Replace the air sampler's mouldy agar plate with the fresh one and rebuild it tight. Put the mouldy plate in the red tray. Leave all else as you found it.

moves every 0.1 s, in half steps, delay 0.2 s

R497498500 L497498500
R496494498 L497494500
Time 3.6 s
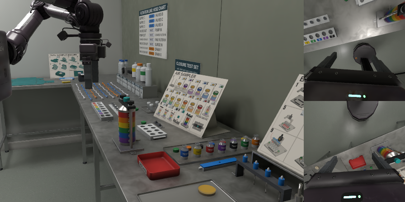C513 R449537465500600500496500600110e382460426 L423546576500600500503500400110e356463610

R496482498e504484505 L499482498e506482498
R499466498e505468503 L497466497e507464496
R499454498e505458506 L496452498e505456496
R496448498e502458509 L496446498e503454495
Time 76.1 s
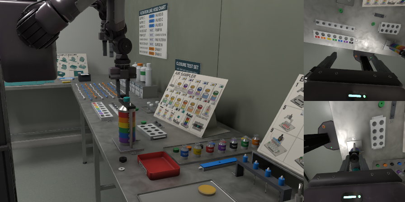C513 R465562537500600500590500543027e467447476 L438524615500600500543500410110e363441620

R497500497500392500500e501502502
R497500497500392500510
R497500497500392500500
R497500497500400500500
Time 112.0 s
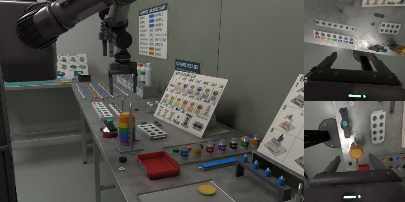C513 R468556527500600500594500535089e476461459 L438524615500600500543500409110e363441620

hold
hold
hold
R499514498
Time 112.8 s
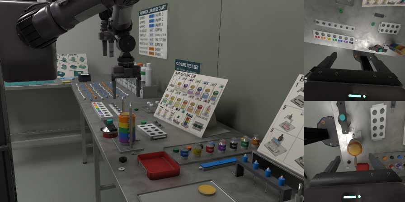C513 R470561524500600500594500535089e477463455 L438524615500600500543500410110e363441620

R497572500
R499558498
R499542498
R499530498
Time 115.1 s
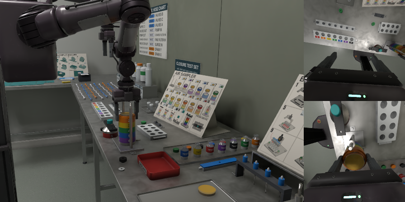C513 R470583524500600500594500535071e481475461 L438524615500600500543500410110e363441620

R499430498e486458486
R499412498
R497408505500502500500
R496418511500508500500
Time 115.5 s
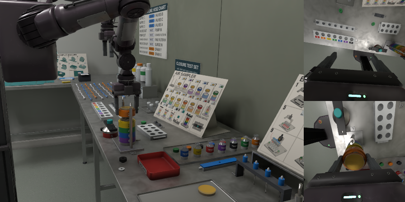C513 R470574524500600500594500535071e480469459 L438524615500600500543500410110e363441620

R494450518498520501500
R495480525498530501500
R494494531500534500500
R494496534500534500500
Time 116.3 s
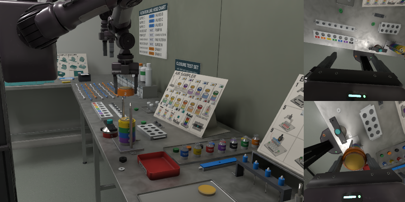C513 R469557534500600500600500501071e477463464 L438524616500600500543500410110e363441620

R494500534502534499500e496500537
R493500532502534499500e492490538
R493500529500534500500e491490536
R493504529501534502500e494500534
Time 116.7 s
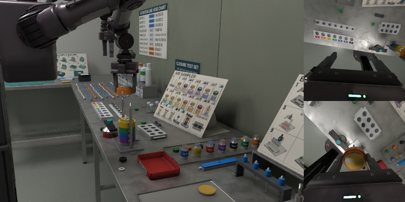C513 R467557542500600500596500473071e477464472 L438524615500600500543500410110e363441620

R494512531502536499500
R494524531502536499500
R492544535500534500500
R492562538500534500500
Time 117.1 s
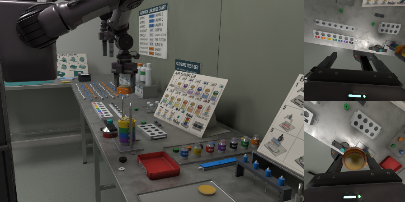C513 R466559550500600500585500448071e476464480 L438524616500600500543500410110e363441620

R494574536502534499500
R493578532503534500500
R493578532503536500500
R494576531502536499500
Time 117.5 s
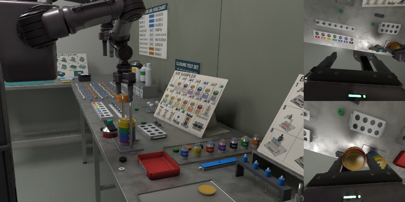C513 R465572558500600500568500427071e476474491 L438524616500600500543500410110e363441620

R493578532500534500500
R493578529500532500500
R495578519502524499500
R496574511502512499500
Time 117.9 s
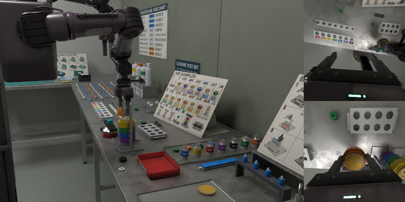C513 R463590566500600500546500411071e474488501 L438524615500600500543500410110e363441620

R498558501
R499538498
R500524497
R499518496
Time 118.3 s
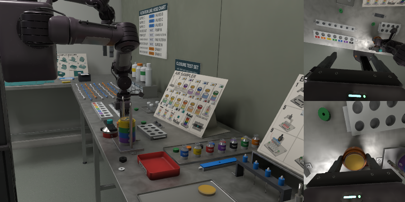C513 R463607570500600500535500406071e471499506 L438524616500600500543500410110e363441620

R497508497
hold
hold
R500500497500502500519
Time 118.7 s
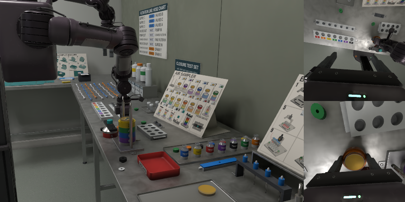C513 R463611569500600500535500406071e470502507 L438524615500600500543500409110e363441620

hold
hold
hold
hold
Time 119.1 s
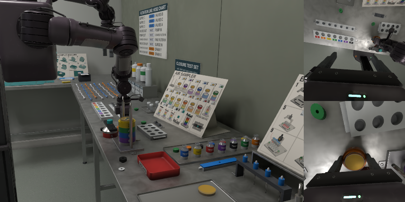C513 R463611570500600500535500406078e470502507 L438524615500600500543500410110e363441620

hold
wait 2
R497476497
R497452497
R501428494500502500500
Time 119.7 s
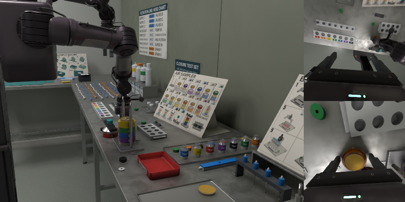C513 R463611570500600500535500406090e470502507 L438524616500600500543500410110e363441620

R501410489500506500500
R501400479500516500500
R502398470500526500500e519442461
R503398466500530500500e512432464
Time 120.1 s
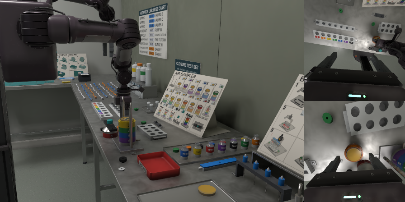C513 R463597569501600500533500405090e473494503 L438524616500600500543500410110e363441620

R505398465498532501500e505418462
R505400462498532501500e498414460
R505408459498532501500e494422458
R504434461500534500500e498450460
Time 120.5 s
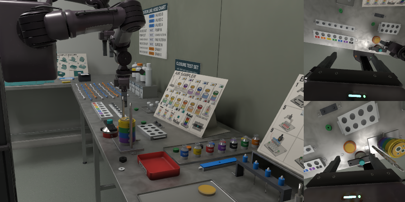C513 R464574562501600501511500401090e476478494 L438524615500600500543500410110e363441620

R504464461500536500500e499468464
R505482462498538501500e497474471
R505488465500536503500e503488472
R505492465500536500500e509500467
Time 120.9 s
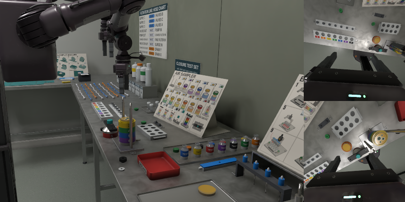C513 R465559554501600501485501401090e476465484 L438524615500600500543500410110e363441620

R505496462500536500500e507502468
R505496459500536500500e500490469
R505496459500536500500e499486467
R504496461500536500500e502496467
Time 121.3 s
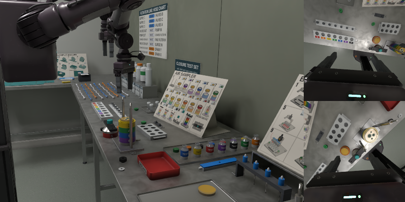C513 R467557546500600500457500410090e477463476 L438524616500600500543500410110e363441620

R504496461500536500500e505504468
R504496461500536500500e505506465
R504498461500536500500
R504498461500536500500
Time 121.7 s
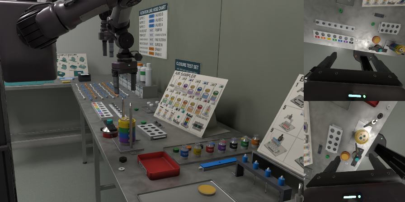C513 R468556538500600500433501425090e477462468 L438524615500600500543500409110e363441620

R505496459500536500500e496496467
R505496462500534500500e492484471
R503496466500532500500e493490472
R502498475500524500500
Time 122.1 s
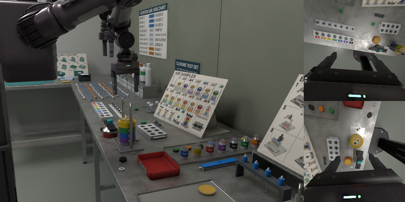C513 R469556530500600500415501447090e477462460 L438524615500600500543500410110e363441620

R500498482498514501500
R500498490498508501500
R500498497500502500500
hold
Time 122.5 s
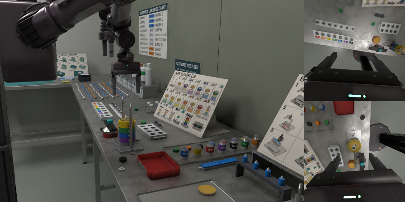C513 R470556524500600500407500464090e476461454 L438524615500600500543500410110e363441620

hold
R497520497500500500497
R497546497
R499572498
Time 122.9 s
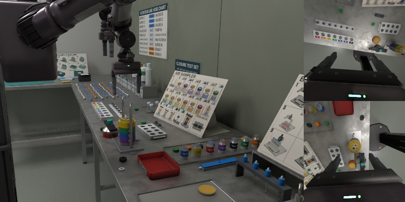C513 R470556524500600500406500465090e476461454 L438524615500600500543500410110e363441620

R500588497502500499497e519542523
R499582496e515538521
R499566498500500500497e512534521
R497546497
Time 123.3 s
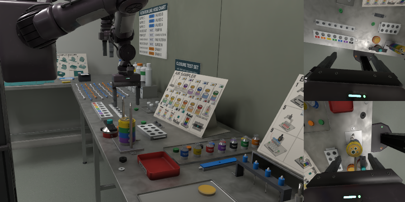C513 R470571524500600500406500465084e479469458 L438524615500600500543500410110e363441620

R497528497502500499497
R497514497
R499504498500500500497
hold
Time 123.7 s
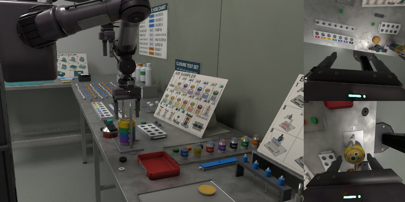C513 R471582523500600500406500465078e481475461 L438524615500600500543500410110e363441620

R499498498500500500497
hold
R499498498502500499497
hold
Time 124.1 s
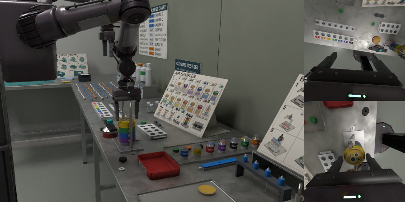C513 R470583523500600500406500465072e481475461 L438524615500600500543500410110e363441620

R497498497500500500497
hold
R499498498500500500497
hold
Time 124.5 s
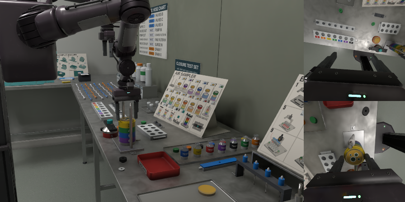C513 R470583523500600500406500465066e481475461 L438524615500600500543500410110e363441620

R499500498500500500497
hold
R499500498500500500497
hold
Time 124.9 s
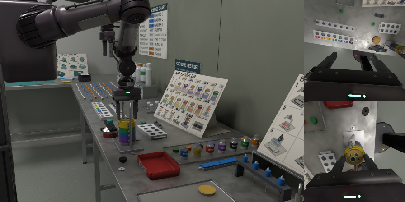C513 R471583523500600500406500465060e481475461 L438524615500600500543500410110e363441620

R497498497500500500497
hold
R499498498500500500497
hold
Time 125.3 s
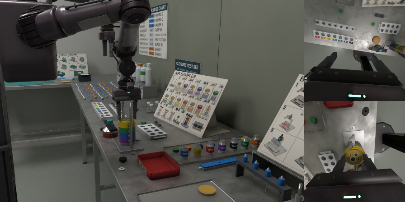C513 R470583523500600500406500465055e481475461 L438524615500600500543500410110e363441620

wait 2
R499480498
R499456498
R497430497
R499412496e484454474
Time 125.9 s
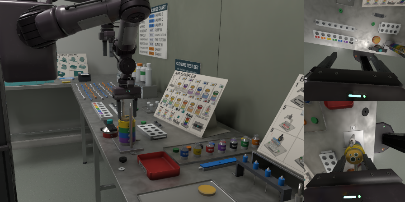C513 R471580524500600500406500465054e481474461 L438524615500600500543500410110e363441620

R504408486e479450465
R511416473e479460455
R528448446e481484436
R546484421e481506420
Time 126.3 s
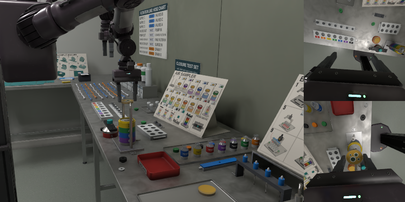C513 R471561522500600500406500465054e477465454 L438524615500600500543500410110e363441620

R551508411e481518417
R550520413500500500500e480524426
R545538419e483530439
R538554427e489536455
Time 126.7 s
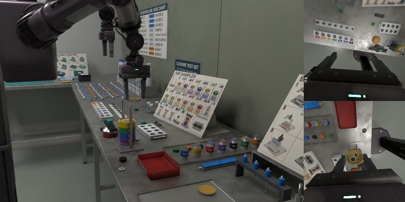C513 R481558505500600500406500465054e473465437 L438524615500600500543500410110e363441620

R536564434e492540462
R536568437e493546467
R536570437e493550469
R535570438e492554471
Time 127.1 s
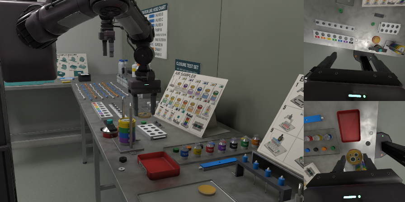C513 R491571489500600500406500465054e469473425 L438524615500600500543500410110e363441620

R533566439e489556470
R530560445e489548478
R523544458e494532489
R514526473
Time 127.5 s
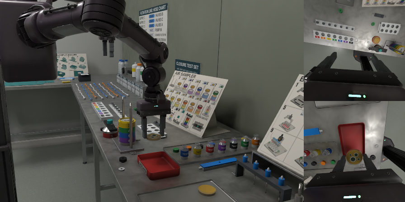C513 R499586475500600500406500465054e467485417 L438524615500600500543500410110e363441620

R505510488
R499502498
hold
hold
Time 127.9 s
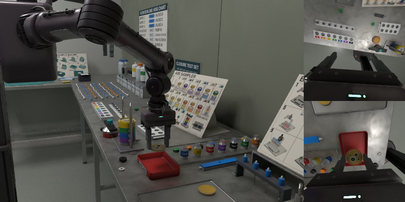C513 R502592470500600500406500465054e465489415 L438524615500600500543500410110e363441620

hold
hold
R497498503
hold
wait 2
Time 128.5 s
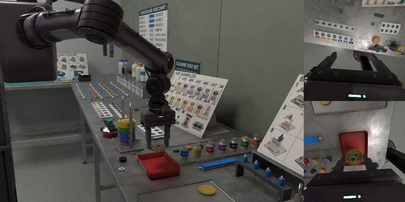C513 R502592471500600500406500465054e465489415 L438524615500600500543500410110e363441620

R496514501
R496534501
R497552500e511526514 Le507498499
R499560498
R499552498
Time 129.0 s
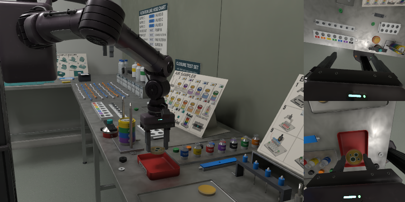C513 R501596471500600500406500465054e466490416 L438524615500600500543500410110e363441620

R498536501
R496524501
R497516500
hold
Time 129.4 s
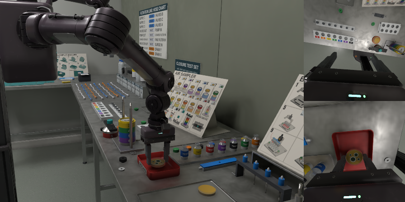C513 R502607471500600500406500465054e469495419 L438524615500600500543500410110e363441620

R497500500
hold
hold
R499498498500500500514
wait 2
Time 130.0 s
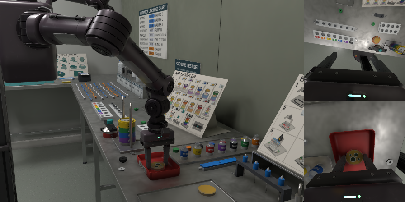C513 R501610471500600500406500465054e469496420 L438524615500600500543500410110e363441620

hold
hold
hold
hold
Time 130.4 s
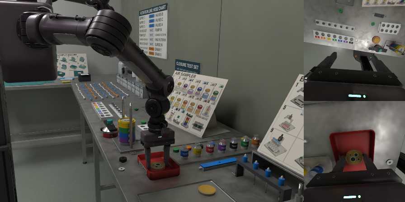C513 R502610471500600500406500465063e469496420 L438524615500600500543500410110e363441620

hold
R497480500
R499458498500500500504
R511442485
R529436469
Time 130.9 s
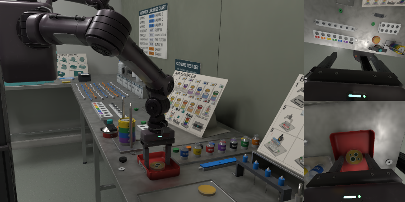C513 R502608471500600500406500465068e468496419 L438524615500600500543500410110e363441620

R546452449
R559474433
R567488427e503492503
R568494426e510492512
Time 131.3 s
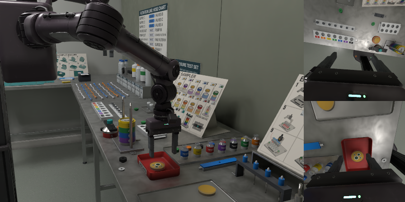C513 R508596464500600500406500465072e464493414 L438524615500600500543500410110e363441620

R568500429
R564506430
R561512432
R554518440
